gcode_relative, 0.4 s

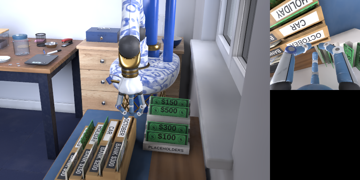R 520 125 139, -1 3 -100, -72 69 3, 24, tips 0 -20 147, 17 10 147, -18 10 147. Base. Camera 1454 405 650, -88 -25 -39, -28 96 1

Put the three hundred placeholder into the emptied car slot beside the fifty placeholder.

G91 G1 X-19.9 Y42.0 Z3.9 A-0.4 B-0.2 C15.8 S24.2
